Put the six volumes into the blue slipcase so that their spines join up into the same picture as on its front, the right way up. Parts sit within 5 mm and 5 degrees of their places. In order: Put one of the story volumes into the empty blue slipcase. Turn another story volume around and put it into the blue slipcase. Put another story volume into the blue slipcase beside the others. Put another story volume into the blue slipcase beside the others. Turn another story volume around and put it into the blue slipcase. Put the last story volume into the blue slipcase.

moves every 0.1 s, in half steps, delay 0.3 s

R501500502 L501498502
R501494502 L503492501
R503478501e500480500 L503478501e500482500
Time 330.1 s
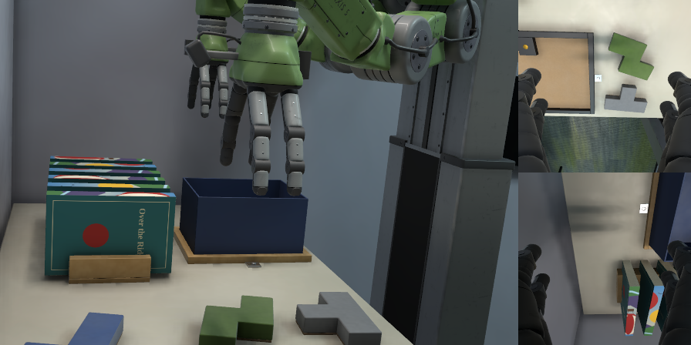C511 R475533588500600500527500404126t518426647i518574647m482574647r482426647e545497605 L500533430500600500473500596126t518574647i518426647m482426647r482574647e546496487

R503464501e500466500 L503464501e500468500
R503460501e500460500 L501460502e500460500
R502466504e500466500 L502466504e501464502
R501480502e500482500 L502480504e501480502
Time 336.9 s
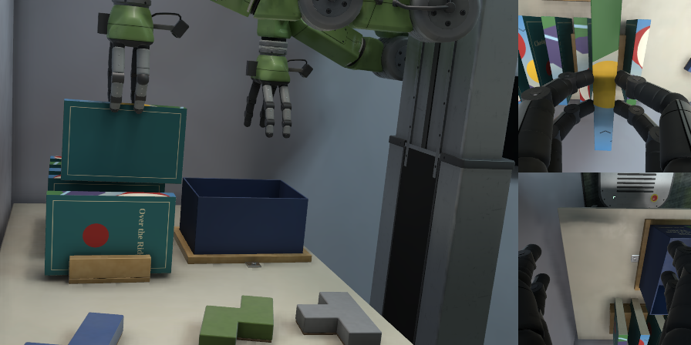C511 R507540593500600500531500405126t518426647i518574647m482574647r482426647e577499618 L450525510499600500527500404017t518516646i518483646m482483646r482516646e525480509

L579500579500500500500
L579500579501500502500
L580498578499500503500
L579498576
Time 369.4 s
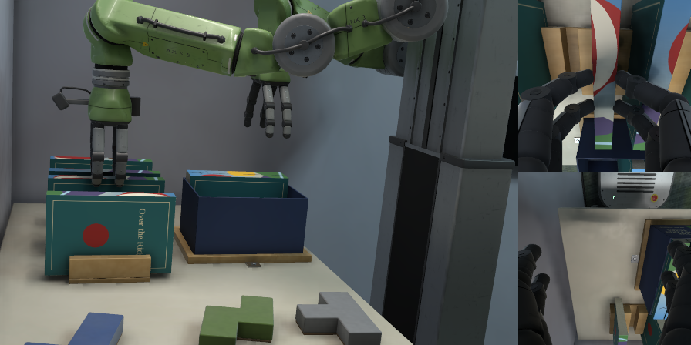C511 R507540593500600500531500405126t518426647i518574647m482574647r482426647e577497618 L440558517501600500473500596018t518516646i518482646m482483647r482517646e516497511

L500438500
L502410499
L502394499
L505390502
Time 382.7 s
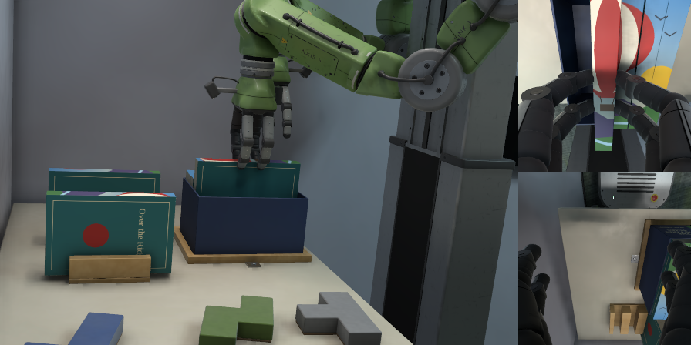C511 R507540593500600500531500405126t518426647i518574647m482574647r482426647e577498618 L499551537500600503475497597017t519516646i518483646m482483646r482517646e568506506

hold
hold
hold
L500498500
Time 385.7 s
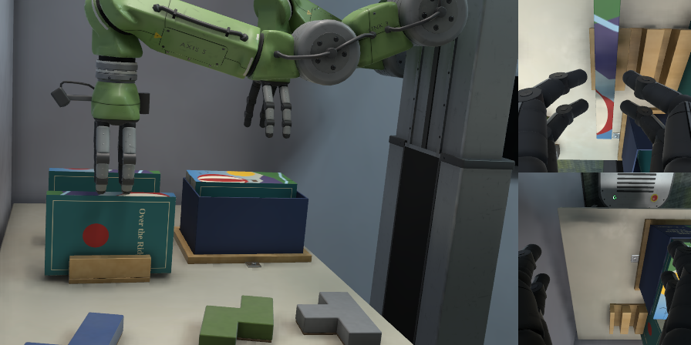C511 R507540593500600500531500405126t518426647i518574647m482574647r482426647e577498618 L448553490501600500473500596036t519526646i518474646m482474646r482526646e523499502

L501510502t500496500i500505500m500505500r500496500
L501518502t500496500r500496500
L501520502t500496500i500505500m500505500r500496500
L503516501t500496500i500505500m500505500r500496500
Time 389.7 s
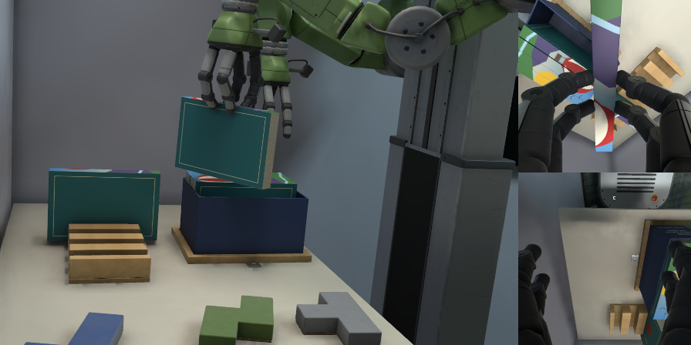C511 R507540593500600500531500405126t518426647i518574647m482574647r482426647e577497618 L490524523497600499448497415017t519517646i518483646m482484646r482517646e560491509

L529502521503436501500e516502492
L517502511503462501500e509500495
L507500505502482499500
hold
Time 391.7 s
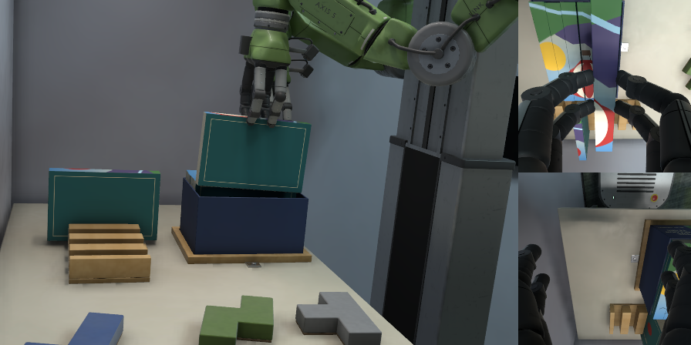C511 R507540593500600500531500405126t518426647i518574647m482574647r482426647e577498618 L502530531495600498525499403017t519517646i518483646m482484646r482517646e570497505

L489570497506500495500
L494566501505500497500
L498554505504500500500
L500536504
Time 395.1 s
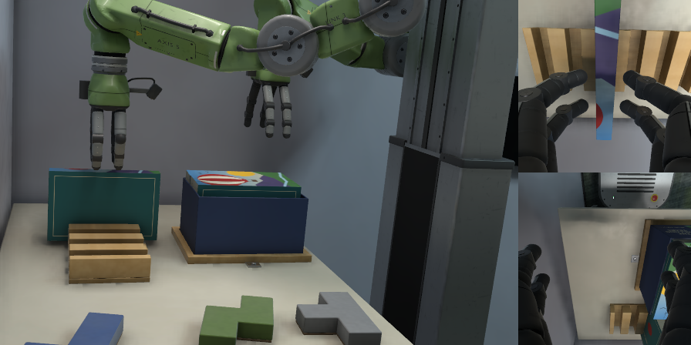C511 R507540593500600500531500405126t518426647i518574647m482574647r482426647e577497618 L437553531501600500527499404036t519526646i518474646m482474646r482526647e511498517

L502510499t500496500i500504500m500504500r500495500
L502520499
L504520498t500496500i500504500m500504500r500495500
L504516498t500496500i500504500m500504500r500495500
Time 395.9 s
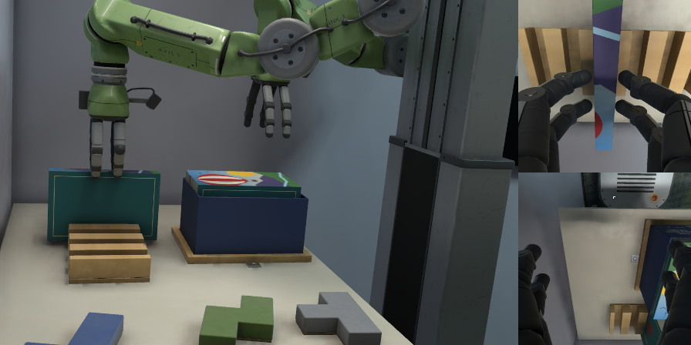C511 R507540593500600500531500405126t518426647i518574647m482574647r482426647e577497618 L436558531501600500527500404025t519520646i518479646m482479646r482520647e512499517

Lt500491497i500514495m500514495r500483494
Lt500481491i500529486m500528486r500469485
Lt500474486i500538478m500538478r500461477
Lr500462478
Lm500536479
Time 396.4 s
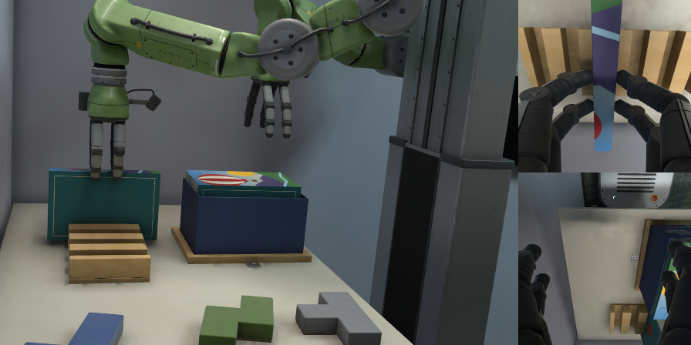C511 R507540593500600500531500405126t518426647i518574647m482574647r482426647e577497618 L436558531501600500527500404019t519517646i518482646m482482646r482517646e512499517

L504496498
Lr500463479
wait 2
L502484499
L502466499
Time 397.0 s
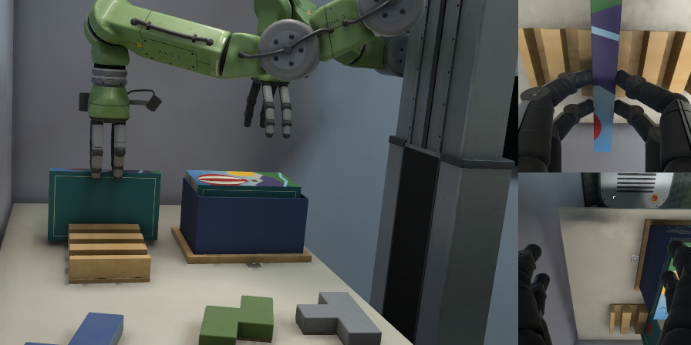C511 R507540593500600500531500405126t518426647i518574647m482574647r482426647e577497618 L437558531501600500527500404017t519516645i518483646m482483646r482516646e512500517

L500436500
Re500502500 L503412501e494464501
L504394500
L506392499
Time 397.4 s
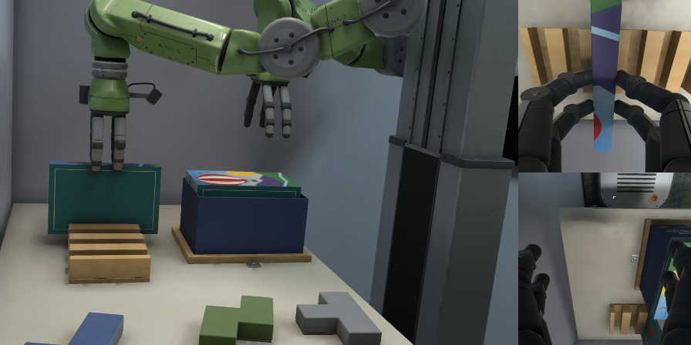C511 R507540593500600500531500405126t518426647i518574647m482574647r482426647e577497618 L437554531501600500527500404017t519516645i518483646m482483646r482516646e512499517

L520404499
L538422496
L563452492
L585478490
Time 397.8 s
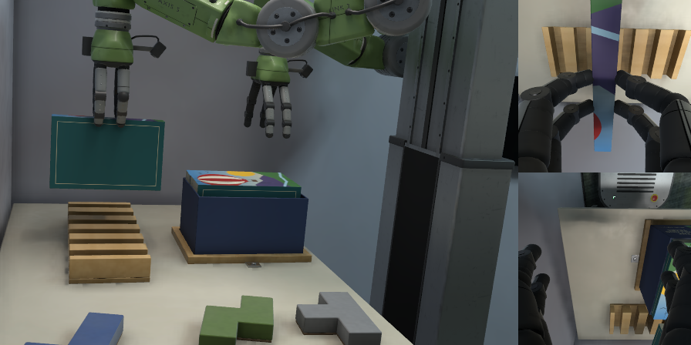C511 R507541593500600500531500405126t518426647i518574647m482574647r482426647e577497618 L437532531500600500527500404017t519516645i518483646m482483646r482516646e511491517

L598494490
L603496490
L606498488500500500500
L605498489498500501500
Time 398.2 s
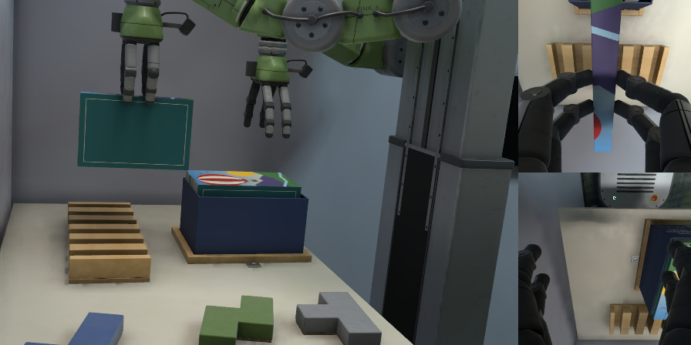C511 R507541593500600500531500405126t518426647i518574647m482574647r482426647e577497618 L451524529500600500527500404017t519516645i518483646m482483646r482516646e521488516

L605500489498500501500
L605500489
L603500490498502501500
L598500490
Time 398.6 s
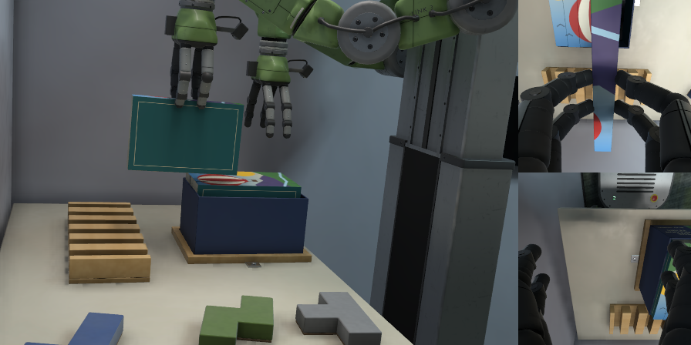C511 R507540593500600500531500405126t518426647i518574647m482574647r482426647e577497618 L474524527498600500527500404017t519516645i518483646m482483646r482516646e542490512

L585502490500500500500
L568504492
L546504494499500498500
L528504497e527494491
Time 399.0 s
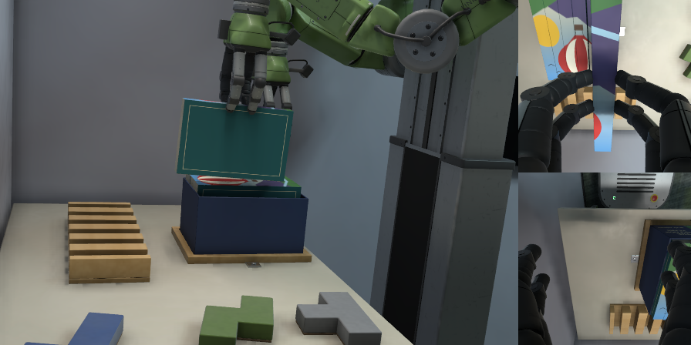C511 R507540593500600500531500405126t518426647i518574647m482574647r482426647e577497618 L497524524495600499526501404017t519516645i518483646m482483646r482516646e567492507

Le513494495
L504500500
hold
hold
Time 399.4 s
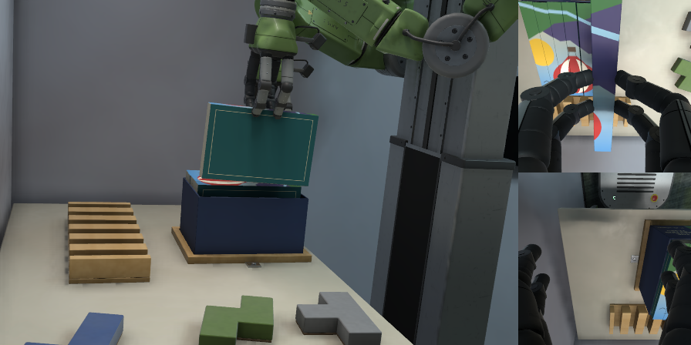C511 R507540593500600500531500405126t518426647i518574647m482574647r482426647e577497618 L504525524496600499526500404017t519516645i518483646m482483646r482516646e574493505

hold
hold
L498498501
L498500501
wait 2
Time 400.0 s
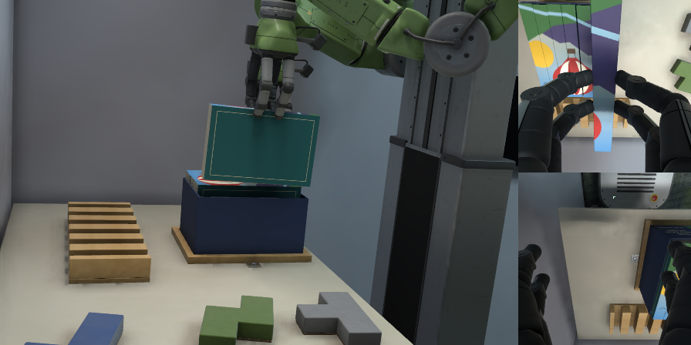C511 R507540593500600500531500405126t518426647i518574647m482574647r482426647e577497618 L504525524496600499526500404017t519516645i518483646m482483646r482516646e574492505

hold
L500508500
L499516503
L497518513
L495512521501500502500
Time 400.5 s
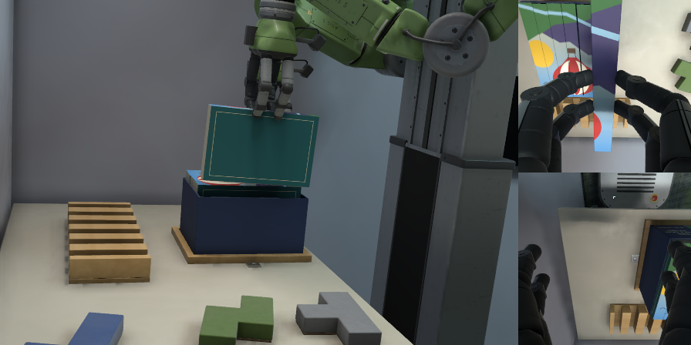C511 R507540593500600500531500405126t518426647i518574647m482574647r482426647e577497618 L503525524496600499526500404017t519516645i518483646m482483646r482516646e574492505

L496508518
L498506510
L505512504
L510522502502500499500
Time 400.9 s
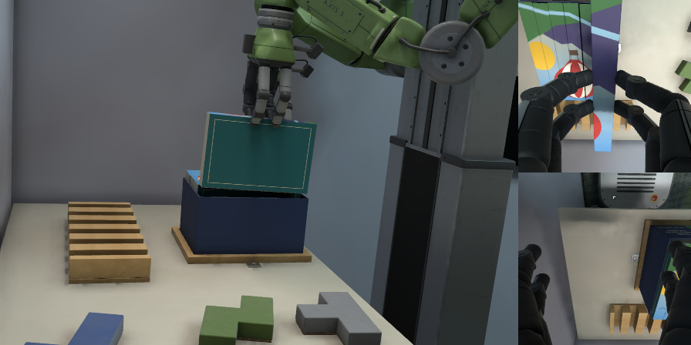C511 R507540593500600500531500405126t518426647i518574647m482574647r482426647e577497618 L503529526496600499527500404017t519516645i518483646m482483646r482516646e573496505

L504534500504500498500
L496546497503500496500i500537478m500537479r500464480
L492564497503500492500
L492574497503500492500
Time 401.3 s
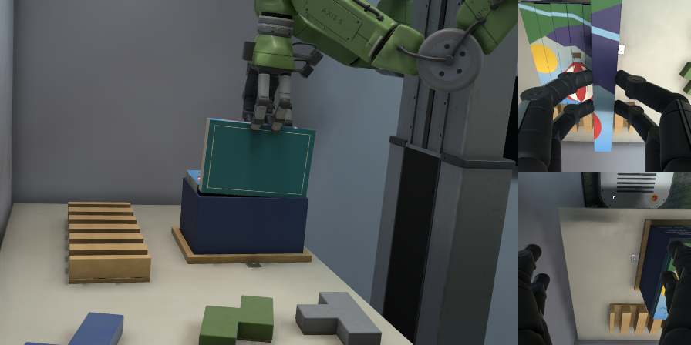C511 R507540593500600500531500405126t518426647i518574647m482574647r482426647e577497618 L503532527496600499527501404017t519516645i518483646m482483646r482516646e573499504

L495568498
L499556498
L502538499500500500500
L502524499
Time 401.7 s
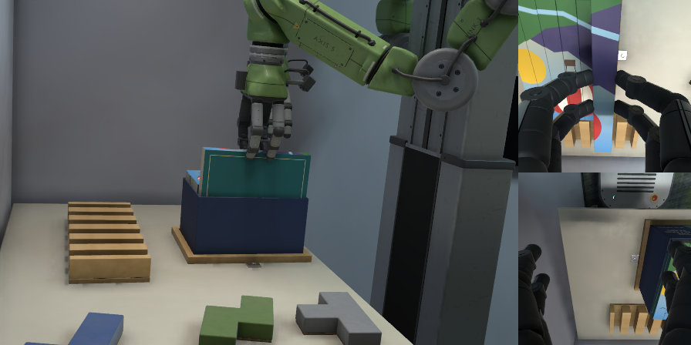C511 R507540593500600500531500405126t518426647i518574647m482574647r482426647e577497618 L502546527500600501527501404017t519516645i518483646m482483646r482516646e572507505

L502510499
hold
hold
Lt500487495i500521491m500520492r500480492
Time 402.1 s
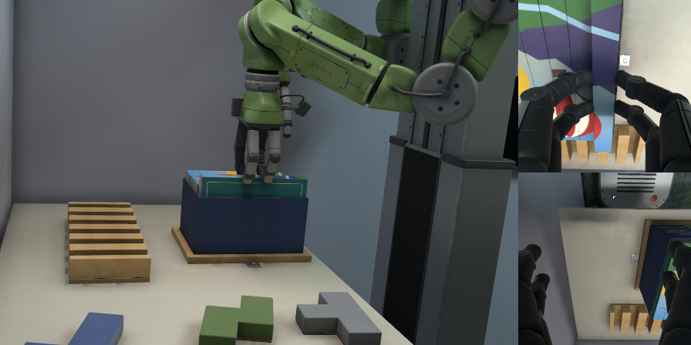C511 R507540593500600500531500405126t518426647i518574647m482574647r482426647e577497618 L502555527501600501527501404017t519516645i518483646m482483646r482516646e573511505

L500496500t500501500i500501500m500501500r500499500
L500490500i500499500m500499500r500501500
L502482499t500501500i500499500m500499500r500501500
L499470489t500501499i500499499m500499499r500501499
L496460475t500506500i500495500m500495500r500506500
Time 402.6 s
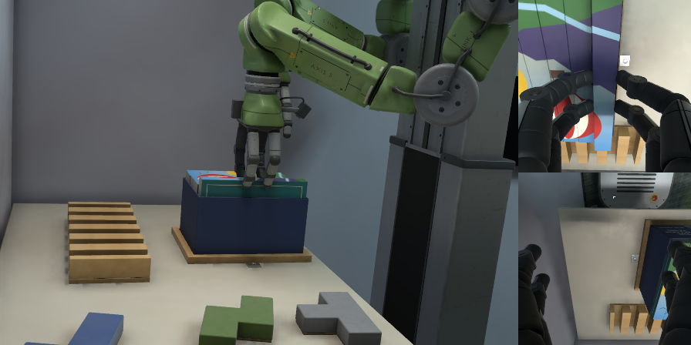C511 R507540593500600500531500405126t518426647i518574647m482574647r482426647e577497618 L502555527500600501527501404021t519518646i518482646m482481646r482518647e573511505

L491450455t500507500i500493500m500493500r500508500
L487444439t500506501
L482446426497500499500
L481454418
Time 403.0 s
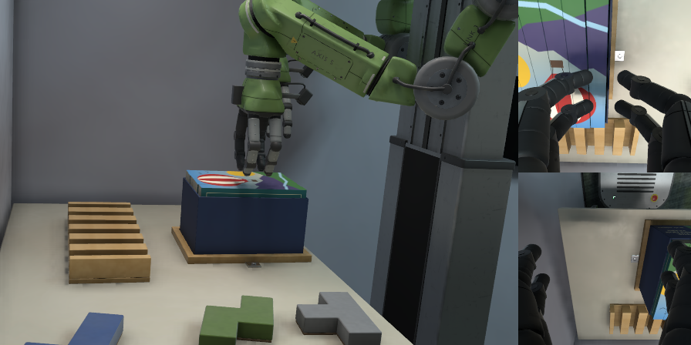C511 R507540593500600500531500405126t518426647i518574647m482574647r482426647e577497618 L501548523500600501527501404027t519522646i518478646m482478646r482521646e573509505

L483468423
L487482435
L490490454
L493496472
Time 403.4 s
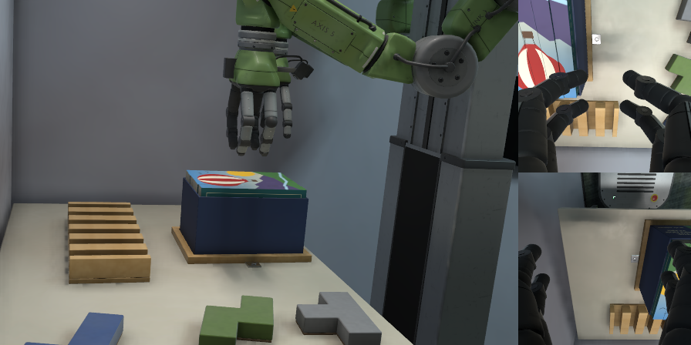C511 R507540593500600500531500405126t518426647i518574647m482574647r482426647e577497618 L497537507501600501527501404036t519526646i518474646m482474646r482526646e570501508

L495500487
L500500496498500501500
hold
hold
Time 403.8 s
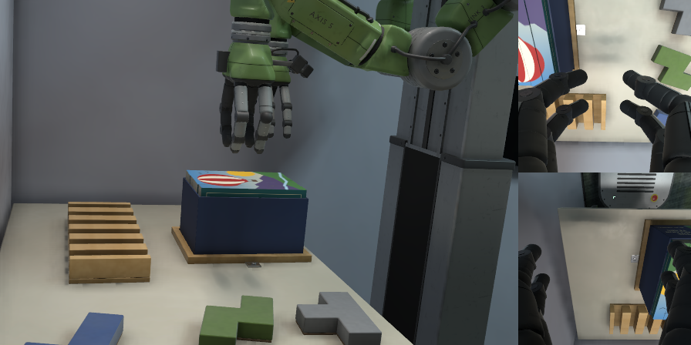C511 R507540593500600500531500405126t518426647i518574647m482574647r482426647e577497618 L495535498501600501527500404036t519526646i518474646m482474646r482526646e567498509

hold
hold
hold
hold
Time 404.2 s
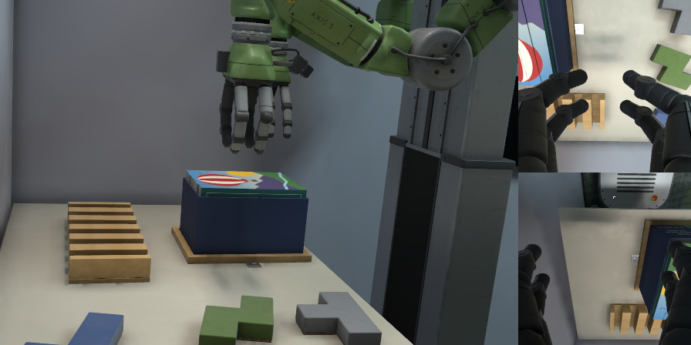C511 R507540593500600500531500405126t518426647i518574647m482574647r482426647e577497618 L495535498500600500527500404036t519526646i518474646m482474646r482526646e567498509

hold
hold
hold
hold
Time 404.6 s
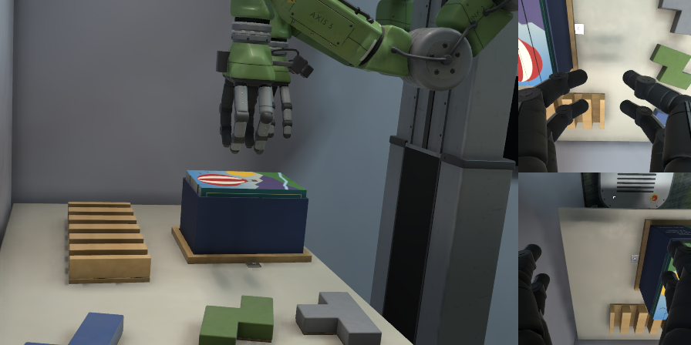C511 R507540593500600500531500405126t518426647i518574647m482574647r482426647e577497618 L495535498500600500527500404036t519526646i518474646m482474646r482526646e567498509

hold
hold
hold
hold
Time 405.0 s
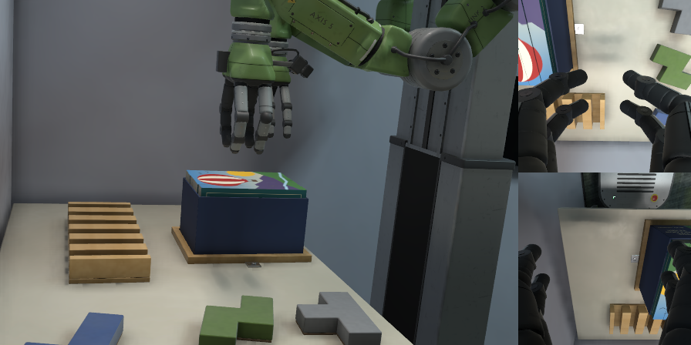C511 R507540593500600500531500405126t518426647i518574647m482574647r482426647e577497618 L495535498500600500527500404036t519526646i518474646m482474646r482526646e567498509

done
